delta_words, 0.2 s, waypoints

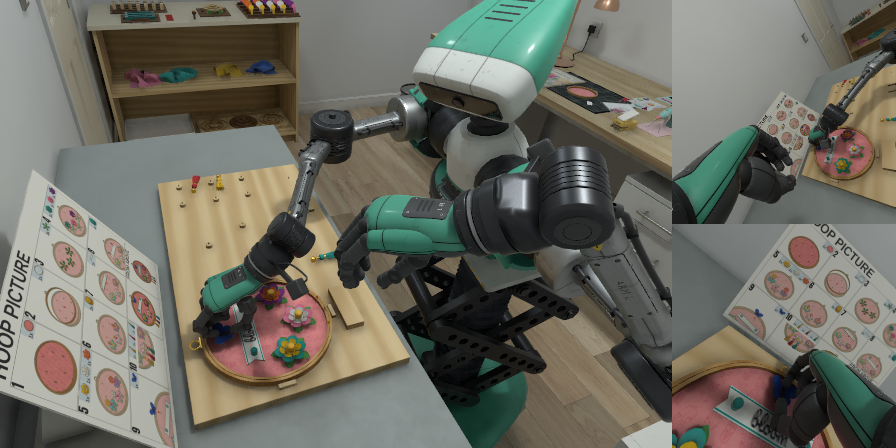R -160 653 508, -12 99 -8, -92 -14 -37, 9, tips 18 30 107, 18 62 110, 6 45 63, -10 43 56, -22 42 51. L 63 347 365, -23 97 12, 88 26 -40, 12, tips 15 -33 125, 21 -60 125, 4 -60 126, -12 -61 122, -28 -63 109. Base. Camera 1504, 4 61 79, 100 -6 0

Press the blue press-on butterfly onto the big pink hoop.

R right 1 up 16 away 1 open 8t500495500i499509498m500499503r500499502l501498502 L right 0 open 1t500500500i500500500m500500500r500500500l500500500 B500500500
